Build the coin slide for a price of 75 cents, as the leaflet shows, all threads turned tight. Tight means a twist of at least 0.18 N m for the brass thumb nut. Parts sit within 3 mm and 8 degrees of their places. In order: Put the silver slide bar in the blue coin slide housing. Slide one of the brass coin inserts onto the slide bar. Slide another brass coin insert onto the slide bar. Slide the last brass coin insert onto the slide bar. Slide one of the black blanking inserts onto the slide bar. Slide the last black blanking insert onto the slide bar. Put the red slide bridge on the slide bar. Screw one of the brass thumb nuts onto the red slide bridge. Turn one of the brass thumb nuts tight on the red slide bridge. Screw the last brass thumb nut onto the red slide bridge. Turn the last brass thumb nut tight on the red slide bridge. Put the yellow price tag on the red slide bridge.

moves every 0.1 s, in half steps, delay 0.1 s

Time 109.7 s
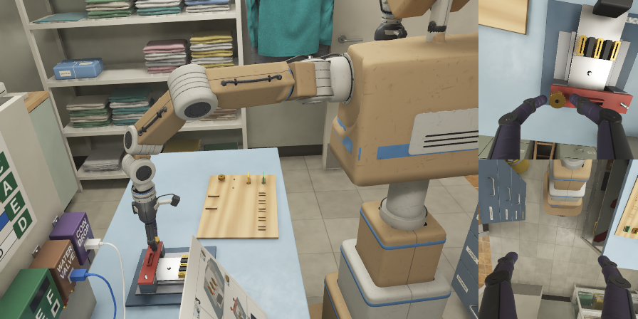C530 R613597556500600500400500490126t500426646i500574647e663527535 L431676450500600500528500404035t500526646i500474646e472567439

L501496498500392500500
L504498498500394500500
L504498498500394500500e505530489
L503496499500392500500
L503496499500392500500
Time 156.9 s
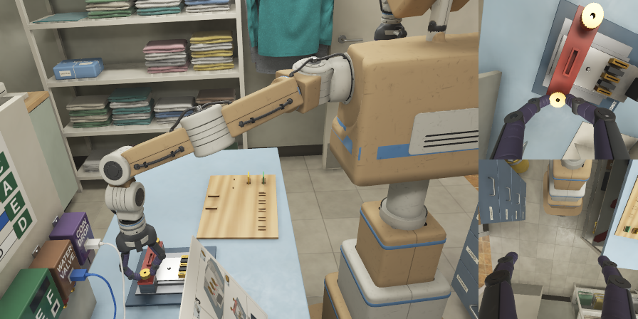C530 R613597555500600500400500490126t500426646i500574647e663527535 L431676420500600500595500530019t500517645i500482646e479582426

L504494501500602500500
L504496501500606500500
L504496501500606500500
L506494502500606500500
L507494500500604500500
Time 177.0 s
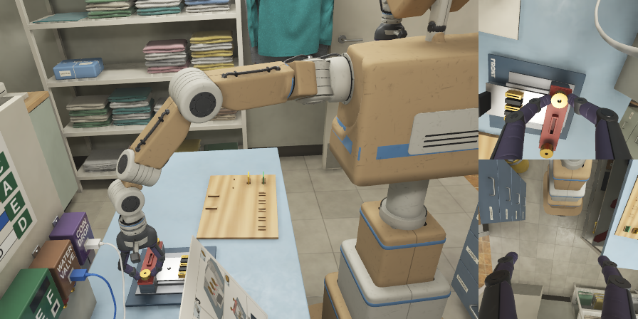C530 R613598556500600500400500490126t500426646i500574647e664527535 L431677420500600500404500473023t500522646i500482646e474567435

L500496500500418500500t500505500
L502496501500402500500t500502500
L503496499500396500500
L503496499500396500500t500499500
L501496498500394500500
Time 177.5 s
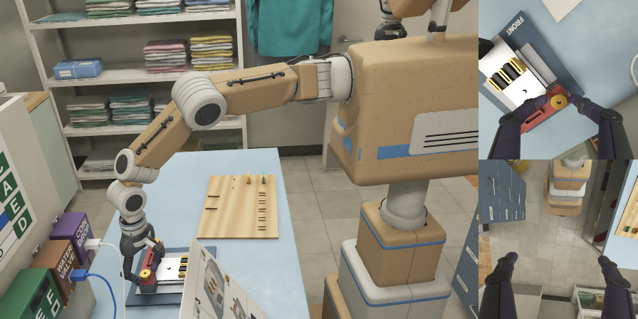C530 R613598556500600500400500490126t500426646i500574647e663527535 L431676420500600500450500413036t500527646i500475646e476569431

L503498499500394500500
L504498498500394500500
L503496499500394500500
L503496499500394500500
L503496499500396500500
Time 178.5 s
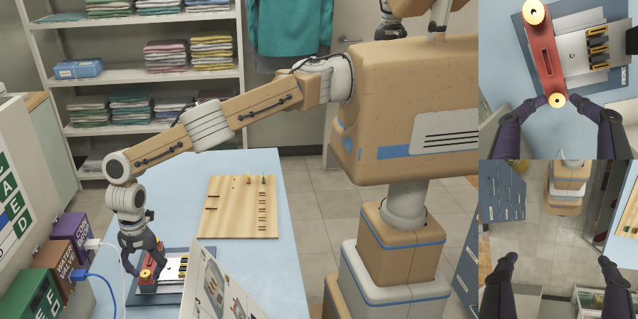C530 R613598556500600500400500490126t500426646i500574647e663527535 L431676420500600500600500491036t500526646i500475646e479581426

L504496501500394500500
L504496501500396500500
L504496498500402500500
L504498498500440500500
L506498499500480500500
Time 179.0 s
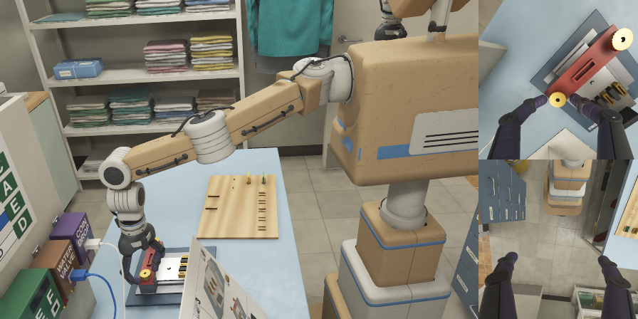C530 R613598555500600500400500490126t500426646i500574647e663527535 L431676420500600501562500578036t500526646i500475646e480587426

L503496499500496500500
hold
hold
L503496499500502500500t500496500i500504500
hold
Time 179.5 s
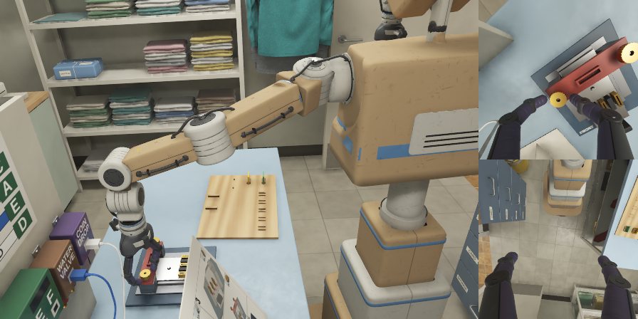C530 R613598556500600500400500490126t500426646i500574647e663527535 L431676420500600500554500584036t500526646i500475646e480587427

L503496499500504500500t500496500i500504500
L504496501500506500500t500496500i500504500
L504496501500508500500t500496500i500504500
L503496499500514500500t500496500i500504500
L503496499500532500500t500499500i500499500
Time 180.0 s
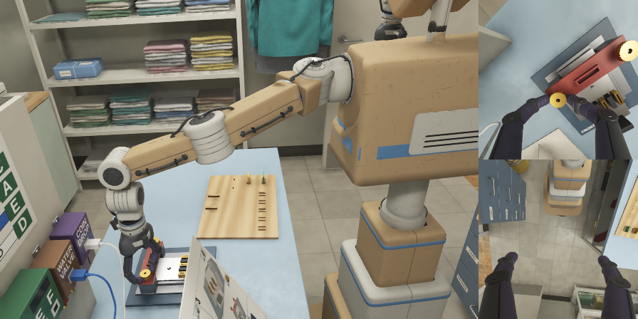C530 R613598555500600500400500490126t500426646i500574647e663527535 L431676420500600500558500581025t500520646i500479646e479587427

L504496501500552500500t500491497i500514495
L506496499502576501500t500481492i500528487
L504496498502596501500t500474487i500539478e497474498
L504496498500606500500i500537479
L506496499500608500500t500473486i500537479
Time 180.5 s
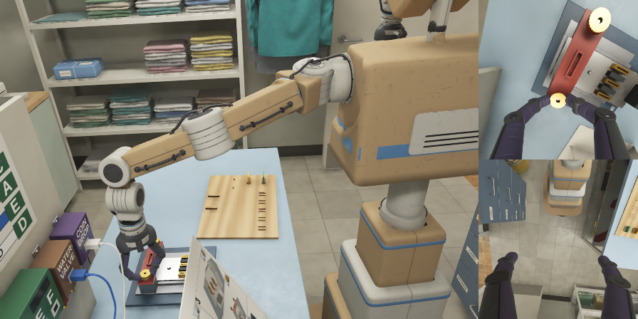C530 R613597555500600500400500490126t500426646i500574647e663527535 L430676420500600500593500537019t500518645i500483646e479583426

L504496501502606501500t500474487
L504496498502608501500
L504494498500608500500
L504496501499608502500
L504496501500606500500
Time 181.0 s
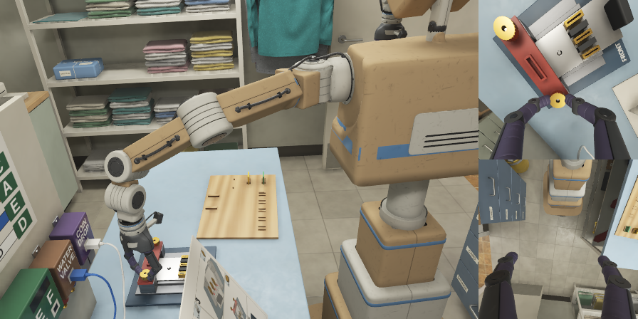C530 R613598555500600500400500490126t500426646i500574647e663527535 L430676420500600500580500440019t500517645i500482646e478577427

L504494498500608500500
L503496499500606500500
L504496501500610500500
L506494499502608501500
L506496499502608501500
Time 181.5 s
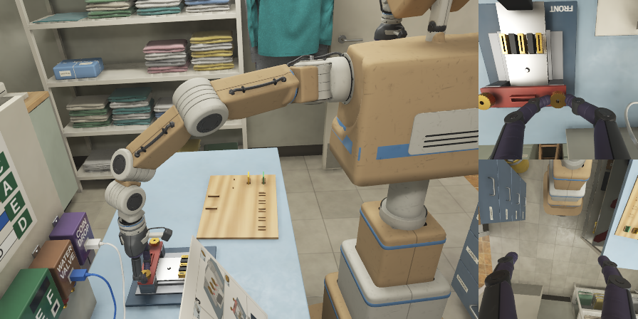C530 R613598556500600500400500490126t500426646i500574647e664527535 L430677420500600500491500400019t500517645i500482646e476571430

L506496499500606500500
L504494501500608500500
L504496501500608500500
L506496499501600503500
L506496499502564501500
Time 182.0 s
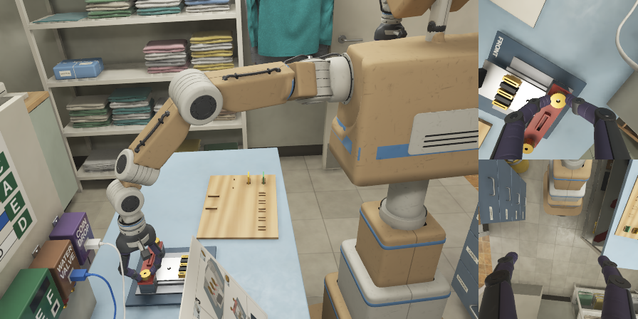C530 R613598556500600500400500490126t500426646i500574647e664527535 L430677420501600500411501454019t500518645i500483646e474567435

L504496498500522500500
hold
hold
Lt500486495i500520492
L504496498500494500500t500499500i500501500
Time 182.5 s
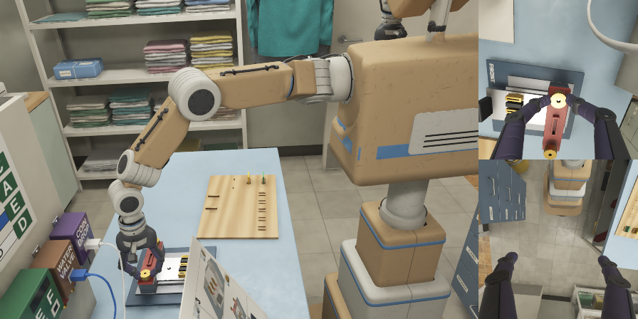C530 R613598556500600500400500490126t500426646i500574647e664527535 L431677420500600500402500482019t500518645i500483646e473567436

L504496498500490500500t500502500i500498500
L503496499500482500500t500503500i500496500
L503496499500464500500t500505499i500493500
L501496498499442502500t500505500
L501496498499418502500t500505500
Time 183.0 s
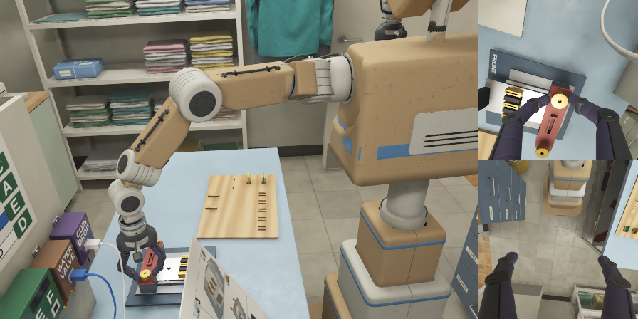C530 R613598555500600500400500490126t500426646i500574647e663527535 L431676420501600500405501468027t500523646i500480646e474567435

L500496500500400500500t500501500
L502496501500394500500i500499500
L503496499500394500500t500499500
L503496499500394500500
L501498498500394500500
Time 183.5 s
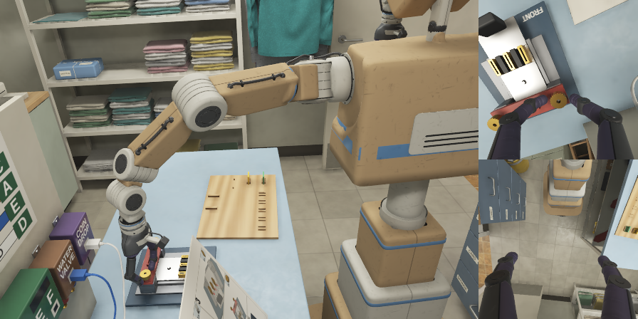C530 R613598555500600500400500490126t500426646i500574647e663527535 L431676420500600500475500403035t500526646i500475646e476569431

L503498499500394500500
L504496498500396500500
L504496498500396500500
L503496499500396500500
L503496499500396500500
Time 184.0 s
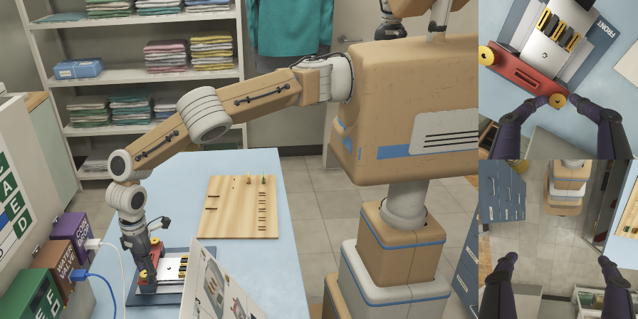C530 R613598555500600500400500490126t500426646i500574647e663527535 L431676420500600500568500427035t500526646i500475646e478575427

L503496499500394500500
L503498499500396500500
L503498499500394500500
L503496499500396500500
L503496499500396500500
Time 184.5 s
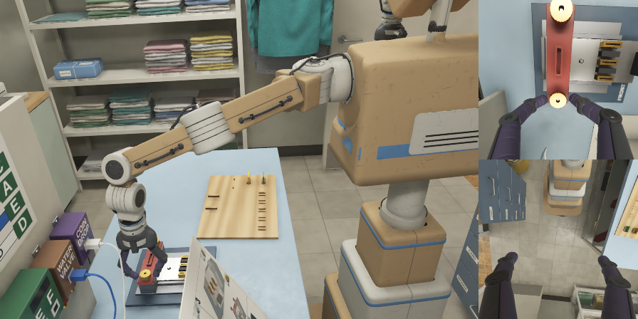C530 R613598555500600500400500490126t500426646i500574647e663527535 L430676420500600500598500518035t500526646i500475646e479581426

L503496499500396500500
L506496499500402500500
L506496499500440500500
L504498498500478500500
L503498499
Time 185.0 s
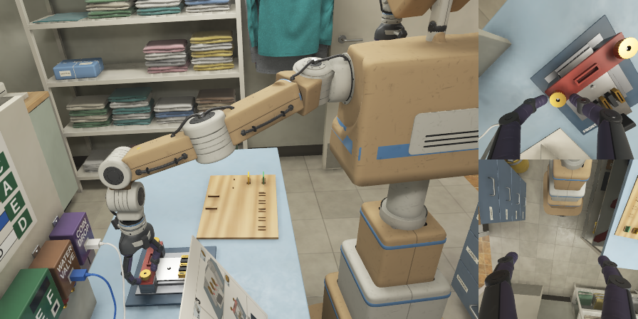C530 R613598555500600500400500490126t500426646i500574647e663527535 L431676420500600500559500581035t500526646i500475646e480586426

L503496499500500500500
hold
hold
L504496501500502500500t500496500i500504500
hold
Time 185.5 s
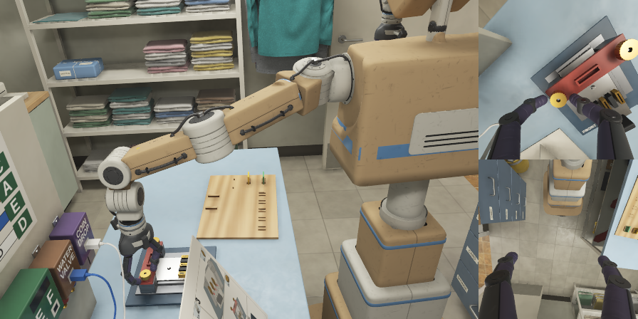C530 R613598555500600500400500490126t500426646i500574647e663527535 L431676420500600500559500581035t500526646i500475646e479586427

L504496501502504501500t500496500
L504498501502506501500t500496500i500504500
L504498498500508500500t500496500i500504500
L503496499500514500500t500496500i500499500
L503496499500530500500t500498500
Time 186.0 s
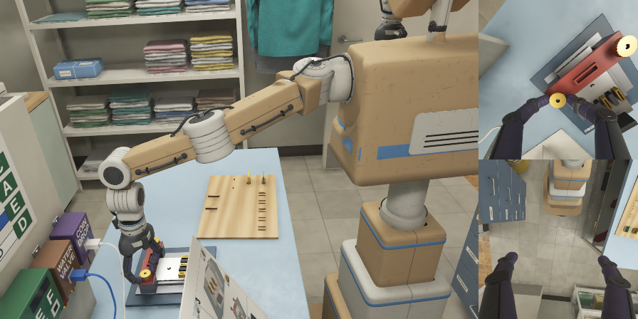C530 R613597555500600500400500490126t500426646i500574647e663527535 L431677420500600500563500577024t500520646i500480646e479586427

L504496501500550500500t500491497i500514495
L504496498500574500500t500481491i500529487
L504496498500590500500t500474487i500539479
L504496498502596501500t500475487
L504496498502600501500t500474487
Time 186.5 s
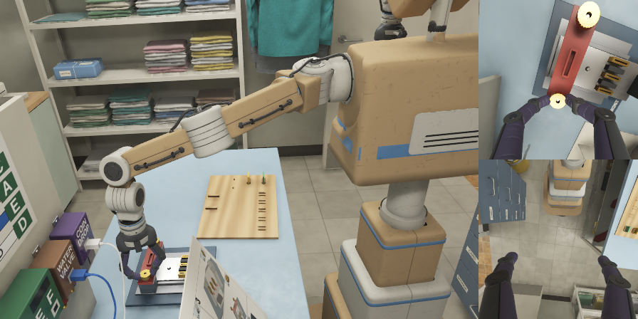C530 R613598555500600500400500490126t500426646i500574647e663527535 L431677420500600500597500526019t500517645i500482645e479584427

L504496498500600500500
L503496499500600500500
L503496499500602500500
L503496499502598501500
L503496499502600501500
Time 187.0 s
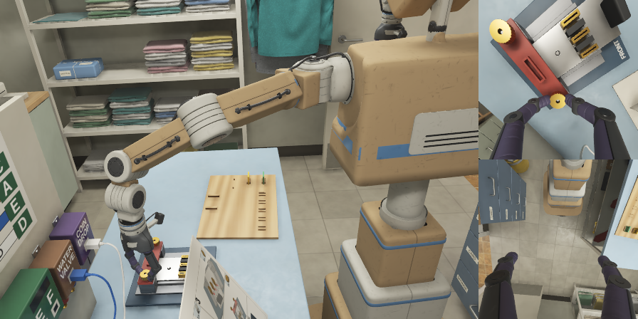C530 R613598555500600500400500490126t500426646i500574647e663527535 L431677420501600500577500437019t500517645i500482645e478578427

L503496499500600500500
L504496501499598502500
L504496501502600501500
L503496499502600501500
L504496501500592500500
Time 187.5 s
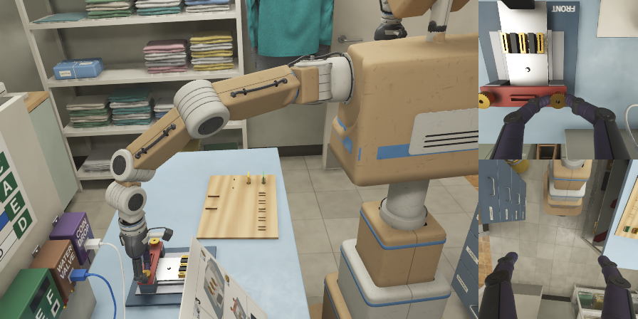C530 R613598555500600500400500490126t500426646i500574647e663527535 L431677420500600500504500400019t500517645i500482645e477572429

L504496501500556500500
L504496501500520500500
hold
hold
hold
L504496501502536501500
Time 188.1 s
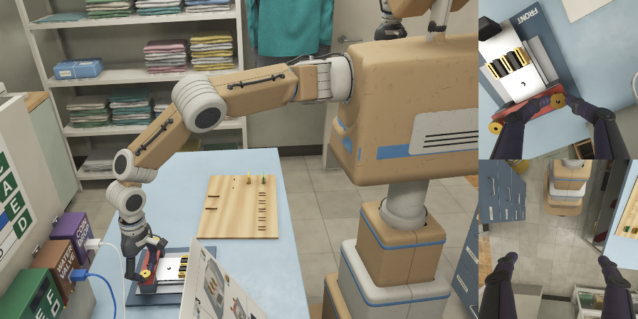C530 R613597555500600500400500490126t500426646i500574647e664527535 L431677420500600500460500408019t500517645i500482645e476570431

L504496501502570501500
L504496501500552500500
L504496501500518500500
hold
hold
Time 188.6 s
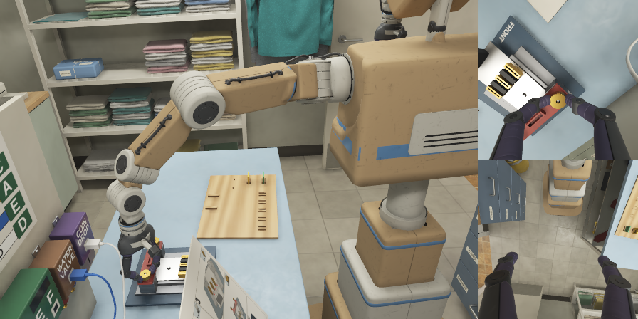C530 R613597555500600500400500490126t500426646i500574647e664527535 L430677420500600500432500427019t500517645i500482645e475568432

hold
L504496501500538500500
L504496501500570500500
L504496501500552500500
hold
hold
